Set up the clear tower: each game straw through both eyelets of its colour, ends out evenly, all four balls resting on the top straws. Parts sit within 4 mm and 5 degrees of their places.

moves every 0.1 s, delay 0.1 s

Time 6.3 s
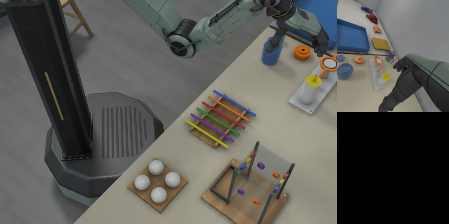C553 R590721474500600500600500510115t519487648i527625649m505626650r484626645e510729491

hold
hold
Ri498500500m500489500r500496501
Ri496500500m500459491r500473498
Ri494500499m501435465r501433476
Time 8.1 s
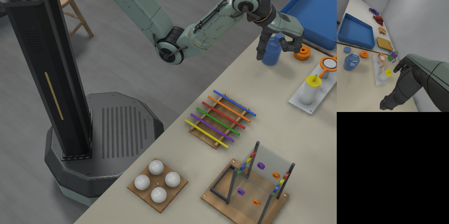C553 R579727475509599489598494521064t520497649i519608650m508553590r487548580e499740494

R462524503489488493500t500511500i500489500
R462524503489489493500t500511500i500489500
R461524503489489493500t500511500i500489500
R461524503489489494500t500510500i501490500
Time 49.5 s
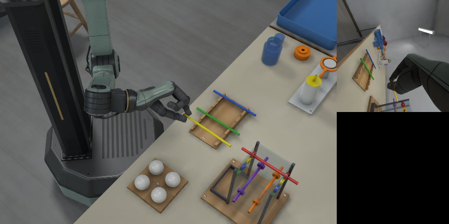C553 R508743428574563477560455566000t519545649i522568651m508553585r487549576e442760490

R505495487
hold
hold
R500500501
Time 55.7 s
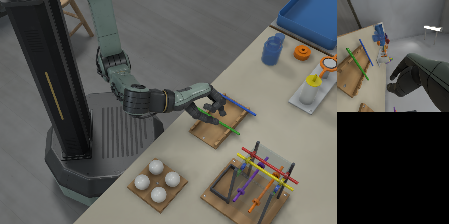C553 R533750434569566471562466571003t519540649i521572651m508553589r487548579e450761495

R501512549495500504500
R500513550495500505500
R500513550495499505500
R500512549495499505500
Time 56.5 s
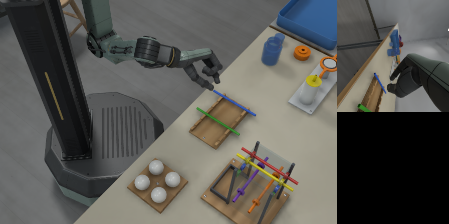C553 R534764478558571459567488574003t519540648i521572651m508553589r487548579e432767533

R504525505
R503515499
hold
R500500500
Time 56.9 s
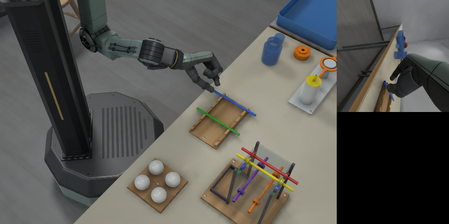C553 R535773481557571459566490574003t519540648i521572651m508553589r487548579e429767536

hold
R501501499
R502506498
R503511498
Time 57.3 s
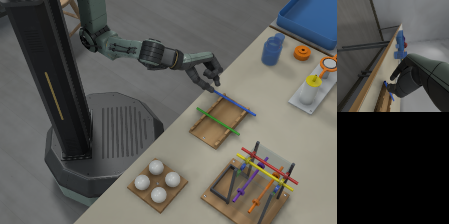C553 R535773481558571459566489574003t519540648i521572651m508553589r487548579e430767535

R504513498
R503511498
R501506499
R500502500500501500500
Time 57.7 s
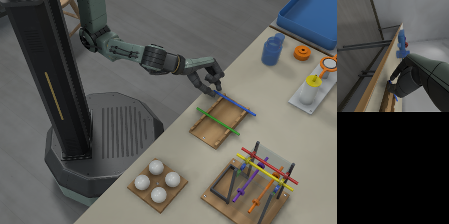C553 R536778480558571459566489574003t519540648i521572651m508553589r487548579e429767536

R500500500
hold
Rt500501500i500497499
Rt500504501i500494500
Rt500504500
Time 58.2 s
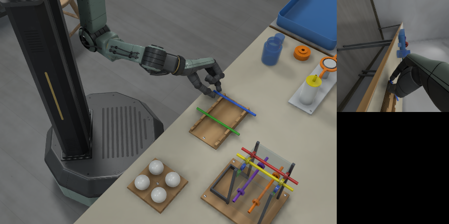C553 R536778480557571458567489574002t519540648i521571650m508553589r487548579e429766536

Rt500505500i500495500
Rt500502500i500495500
Rt501503499i501496498m500500499r500500499
Ri501496498m500500497r500500498
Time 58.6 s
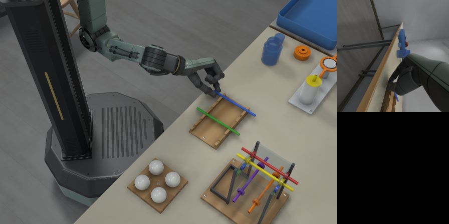C553 R536778480557571458567489574000t519543649i522567651m508553589r487548579e429766536

Rt501505499i501496499r500501497
Rt500505499m500500497
hold
hold
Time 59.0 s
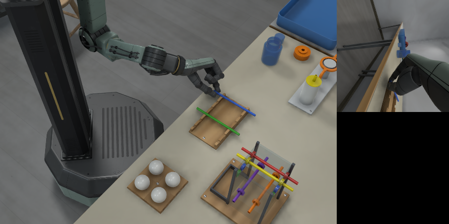C553 R536778480557571458567489574000t520544649i522566651m508553586r487549576e429766536

R499485499
R497469495501500499500
R491466483502500498500
R485469471504500496500
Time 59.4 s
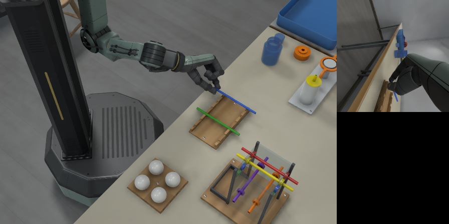C553 R535769478558570459567488574000t519544649i522566651m508553585r487549576e433767532

R481474463505500495500
R478479459506500495500
R476481457506500495500
R476481456506501495500
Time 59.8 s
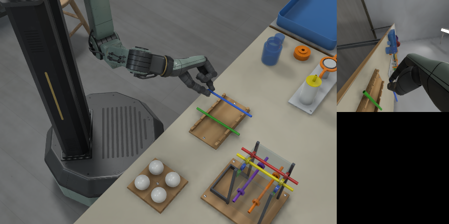C553 R527758462564569465565477572000t519544649i522566651m508553585r487549576e441767521

R476481455507501495500
R476481455507500495500
R476481455506501494500
R476481455506501494500
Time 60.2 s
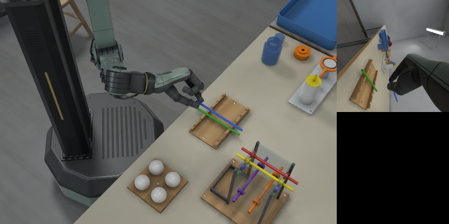C553 R517751446569567471563465570000t519544649i522566651m508553585r487549576e443765508

R476481456506501495500
R477482457506501495500
R485488463505500496500
R495495472503500497500
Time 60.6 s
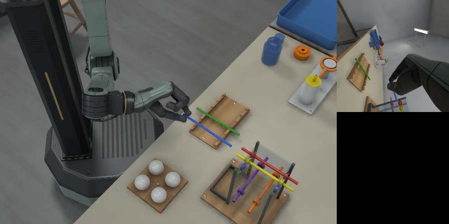C553 R506742424575562478559452565000t519544649i522566651m508553585r487549576e441759486

R501499484
hold
hold
hold
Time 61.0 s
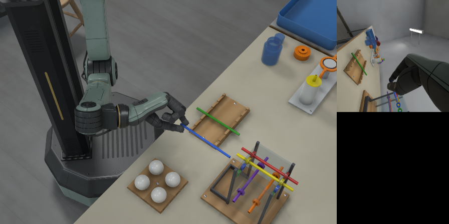C553 R506741418576561479558450564000t519544649i522566651m508553585r487549576e441757483

R504500495
R508500489500499500500
R510499486
R509499486500499500500t501504499i500495498m500500499r500500499
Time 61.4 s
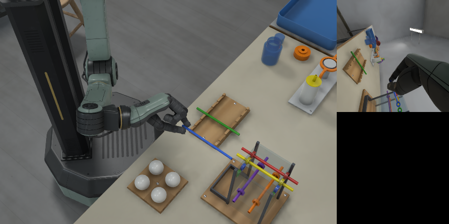C553 R508741416576561479558450564000t519544649i522566651m508553585r487549576e442756481

R508499490500499500500
R508499493
R508500495
R506500495
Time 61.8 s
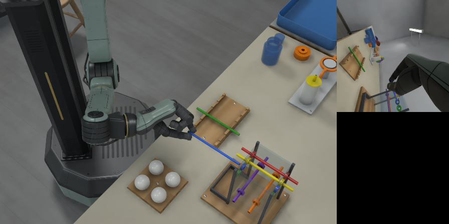C553 R512741411577561481557450565000t520544649i522565651m508553584r487549575e444754476

R503499497
R501499499
hold
hold
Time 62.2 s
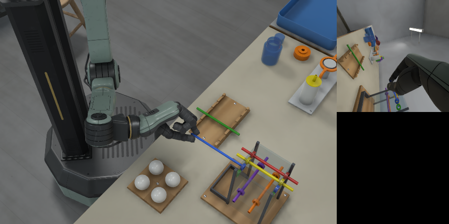C553 R514741410577561481557450565000t520544649i522565651m508553584r487549575e444753475

R509500493
R519500485500501501500
R526500480
R528500477
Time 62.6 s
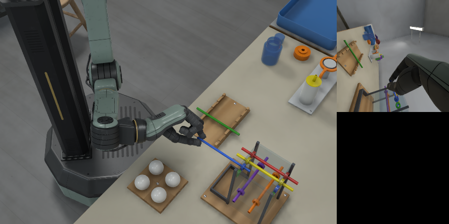C553 R521741404576562480558450565000t520544649i522565651m508553584r487549575e448750470

R528500477
R525499480
R518499485
R512499490
